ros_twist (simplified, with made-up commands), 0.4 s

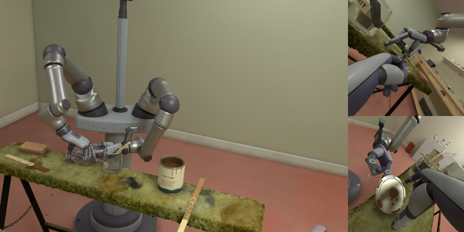R 518 -158 21, 0 2 -100, 17 99 2, 71, tips 17 -12 136, 28 114 138, 5 37 98, -11 30 88. L 373 -132 10, -31 -95 -5, -95 31 2, 0, tips 36 -86 104, 29 -124 133, 6 -28 83, -11 -24 77. Camera 1889 15 805, -92 15 -37, 13 99 9

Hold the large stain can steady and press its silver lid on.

right_twist: {linear: {x: -0.010, y: -0.001, z: 0.003}, angular: {x: 0.00, y: -0.04, z: -0.04}}
right_gripper: {position: 0.071}
right_thumb: {thumb_x: 0.000, thumb_y: 0.000, thumb_z: 0.000}
right_index: {index_x: 0.000, index_y: 0.000, index_z: 0.000}
right_middle: {middle_x: 0.000, middle_y: 0.000, middle_z: 0.000}
right_ring: {ring_x: 0.000, ring_y: 0.000, ring_z: 0.000}
left_twist: {linear: {x: 0.001, y: 0.000, z: 0.001}, angular: {x: 0.00, y: 0.00, z: 0.00}}
left_gripper: {position: 0.000}
left_thumb: {thumb_x: 0.000, thumb_y: 0.000, thumb_z: 0.000}
left_index: {index_x: 0.000, index_y: 0.000, index_z: 0.000}
left_middle: {middle_x: 0.000, middle_y: 0.000, middle_z: 0.000}
left_ring: {ring_x: 0.000, ring_y: 0.000, ring_z: 0.000}
